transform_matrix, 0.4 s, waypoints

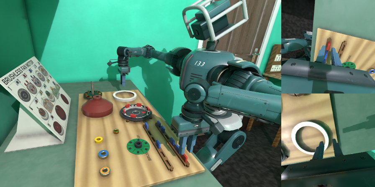R 387 -336 78, -1 1 -100, -1 -100 -1, 28. L 318 316 64, 0 0 -100, 100 0 0, 20. Base. Camera 611 671 431, -31 -87 -38, -95 31 5
right matrix: 1.000 -0.008 -0.005 0.387 -0.008 -1.000 0.007 -0.336 -0.005 -0.006 -1.000 0.078; gripper: 0.028
left matrix: 0.001 1.000 -0.001 0.318 1.000 -0.001 -0.002 0.316 -0.002 -0.001 -1.000 0.064; gripper: 0.020
base: 0.000 0.000 0.000

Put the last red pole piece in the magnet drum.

left matrix: 0.000 1.000 0.004 0.319 1.000 0.000 0.005 0.317 0.005 0.004 -1.000 0.043
